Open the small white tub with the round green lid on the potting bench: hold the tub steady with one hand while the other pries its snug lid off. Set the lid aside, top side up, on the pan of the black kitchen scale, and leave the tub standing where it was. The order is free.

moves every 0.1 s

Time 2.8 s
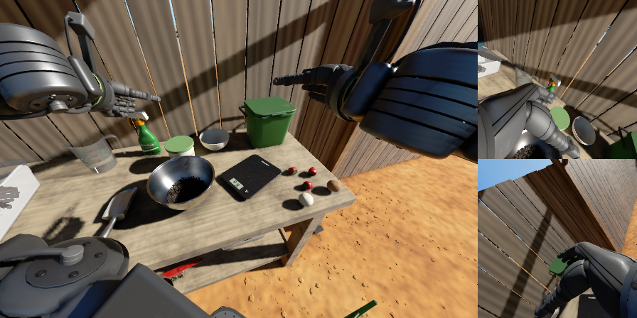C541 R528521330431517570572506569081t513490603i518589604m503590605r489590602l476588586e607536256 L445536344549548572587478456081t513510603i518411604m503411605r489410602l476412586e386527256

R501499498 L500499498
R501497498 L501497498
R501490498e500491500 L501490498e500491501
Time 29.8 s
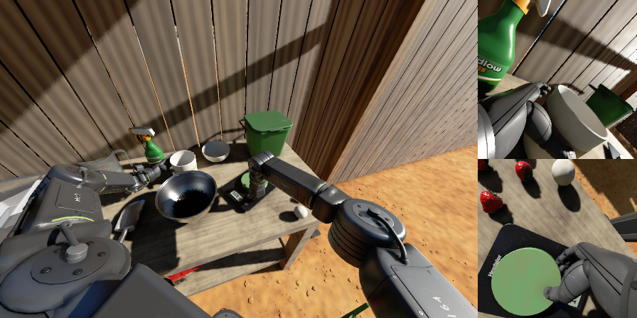C541 R518635358472569567527572436036t512515604i517564605m504562605r489565602l477566592e559574281 L431628387598512513513500401081t513531589i518390590m503389591r489389588l475396572e403574306

R510492481 L486456495
R512484482 L489445495
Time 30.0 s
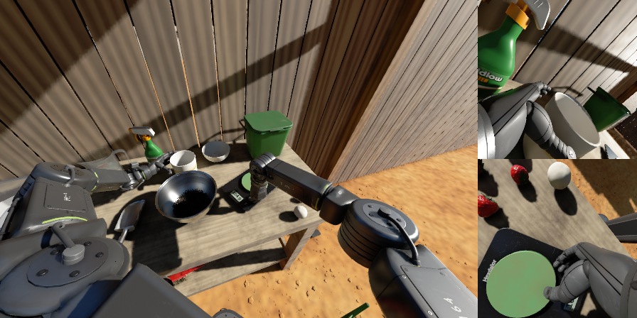C541 R519635355472569567527572436037t512514604i517564605m503564605r489565602l477566592e564573281 L428623387598512513513500401081t513531588i518390590m503389591r489389588l474396571e400569304

R515474481 L490438491
R518466479 L490437484
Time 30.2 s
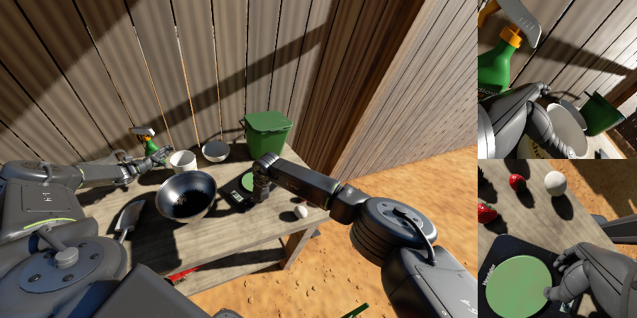C542 R521631353472569567527572436037t512514604i517564605m503565605r489565602l477566592e569571280 L427613386598512513513500401081t513531588i518390590m503389591r489389588l474396571e395564299

R522458476m501500500e537473493 L488442473
R524453473e537459492 L487450465
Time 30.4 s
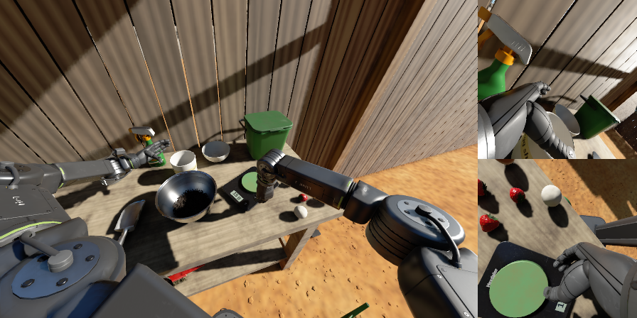C541 R524625349472569567527572436037t512514604i517564605m503565605r489565602l477566592e575567279 L425604383598513513513500401081t513531588i518390590m503389591r489389588l474396571e390559293

R525451472e536449489 L488460463e480480457
R524453473e530445487 L490469467e484485462
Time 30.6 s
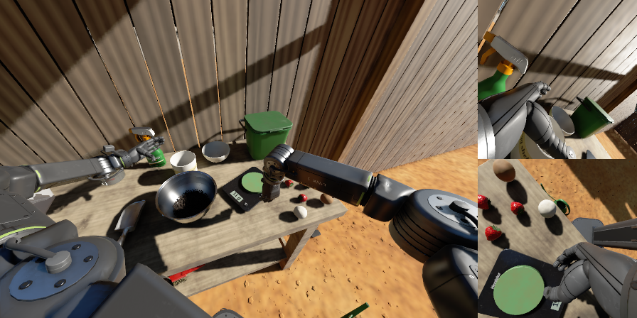C541 R528618345472569567527573437037t512514604i517564605m504565605r489565602l477566592e582560277 L423597378598513514514500401081t513531588i518390590m503389591r489389588l474396571e387555285

R522459476e524451487 L494480477
R518466481e517456487
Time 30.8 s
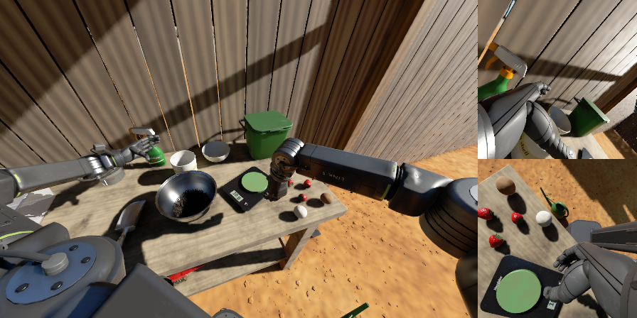C541 R531611342472569567527573437037t512514604i517564605m504565605r489565602l477566592e587551275 L421593373598512514514500401081t513531588i518390590m503389591r489389588l474396571e385553280

R512478487
R506488493
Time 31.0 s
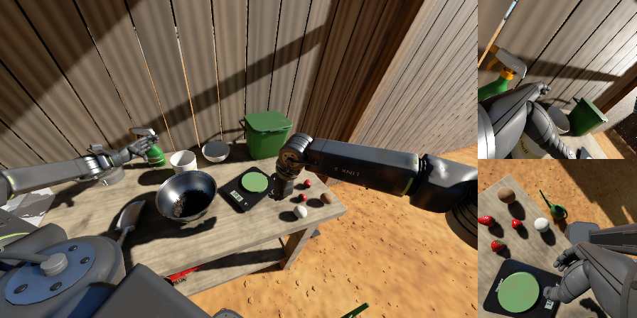C541 R534606339472569567527573437037t512514604i517564605m504565605r489565602l477566592e589545273 L421592372598512513513500401081t513531588i518390590m503389591r489389588l474395571e384552279

hold
hold
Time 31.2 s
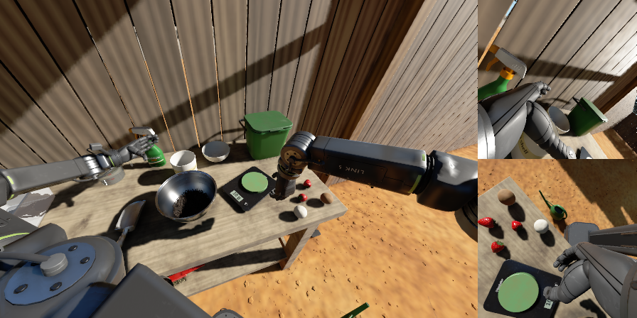C541 R534605338472569567527572436037t512514604i517564605m504565605r489565602l477566592e589544273 L421592372598512513513500401081t513531588i518390590m503389591r489389588l474395571e384552279

hold
hold
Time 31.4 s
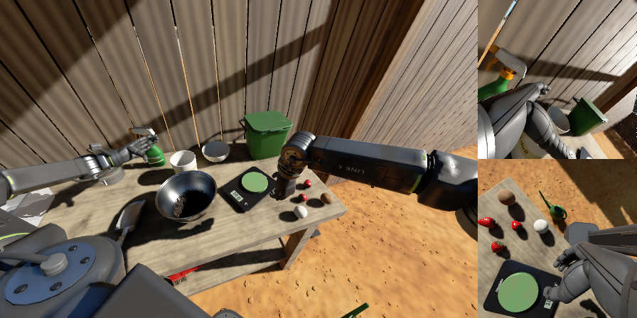C541 R534605338472569567527572436037t512514604i517564605m504565605r489565602l477566592e589544273 L421592372598512513513500401081t513531588i518390590m503389591r489389588l474395570e384552278

hold
hold
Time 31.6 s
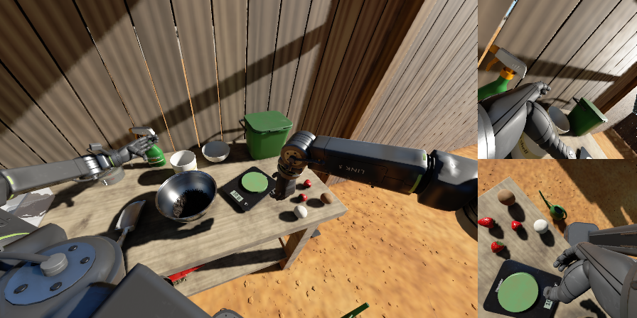C541 R534605338472569567527572436037t512514604i517564605m504565605r489565602l477566592e589544273 L421592372598512513513500401081t513531588i518390590m503389591r489389588l474395570e384552279

hold
hold
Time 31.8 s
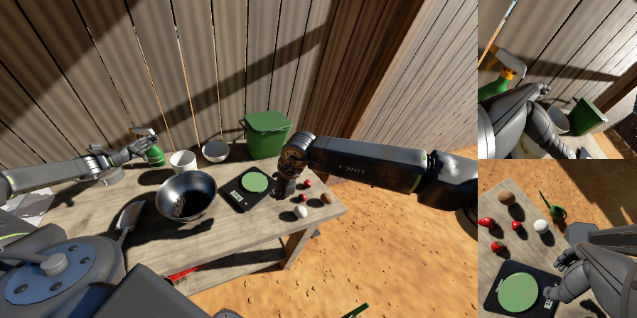C541 R534605338472569567527572436037t512514604i517564605m504565605r489565602l477566592e589544273 L421592372598512513513500401081t513531588i518390590m503389591r489389588l474395570e384552279

hold
hold
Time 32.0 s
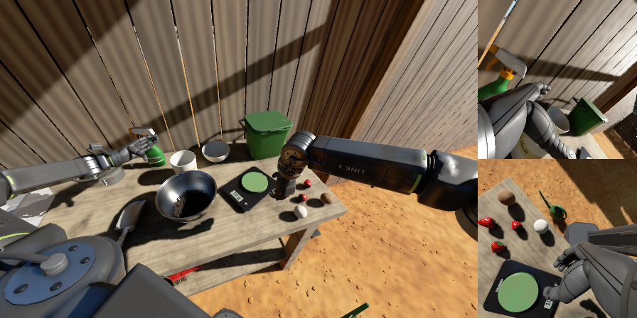C541 R534605338472569567527572436037t512514604i517564605m504565605r489565602l477566592e589544273 L421592372598512513513500401081t513531588i518390590m503389591r489389588l474395570e384552279

done
